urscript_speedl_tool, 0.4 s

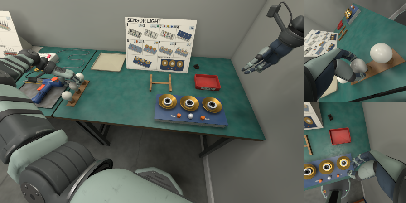R 346 286 353, -67 72 -18, 63 68 37, 15, tips 12 25 104, 20 53 105, 5 53 105, -8 34 56. L -434 486 459, 0 100 1, -99 0 -14, 38, tips 13 -14 104, 20 -64 105, 5 -64 105, -8 -34 54. Base. Head 22 54. Camera 547, 0 81 58, 100 0 0

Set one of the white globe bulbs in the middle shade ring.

speedl(in_tool([0.000, 0.000, 0.000, 0.00, 0.00, 0.00]), a=5) # right
rq_move(206) # right
set_thumb([0.000, 0.000, 0.000]) # right
set_index([0.000, 0.000, 0.000]) # right
set_middle([0.000, 0.000, 0.000]) # right
set_ring([0.000, 0.000, 0.000]) # right
speedl(in_tool([0.009, -0.041, -0.097, 0.00, 0.00, -0.05]), a=5) # left
rq_move(186) # left
set_thumb([0.000, 0.000, 0.000]) # left
set_index([-0.001, 0.005, -0.001]) # left
set_middle([0.000, 0.003, -0.002]) # left
set_ring([0.000, 0.000, -0.003]) # left
set_base([0.000, 0.000, 0.000])
set_head([0.00, 0.00])
